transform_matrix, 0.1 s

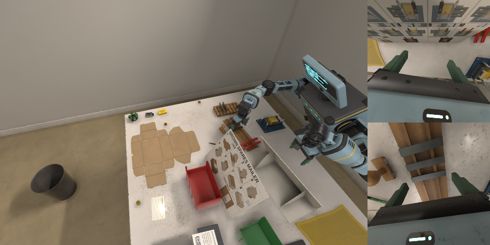R 672 -67 50, 0 1 -100, -96 -26 0, 110. L 504 320 221, 0 -1 -100, 0 -100 1, 100. Base. Camera 1188 733 1107, -7 -65 -75, -99 15 -3
right matrix: 0.263 -0.965 -0.003 0.672 -0.965 -0.263 0.013 -0.067 -0.013 0.000 -1.000 0.050; gripper: 0.110
left matrix: 1.000 0.004 -0.004 0.504 0.004 -1.000 -0.008 0.320 -0.004 0.008 -1.000 0.221; gripper: 0.100
base: 0.000 0.000 0.000

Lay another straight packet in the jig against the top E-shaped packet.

right matrix: 0.271 -0.962 -0.003 0.674 -0.962 -0.271 0.013 -0.070 -0.013 0.000 -1.000 0.035; gripper: 0.104
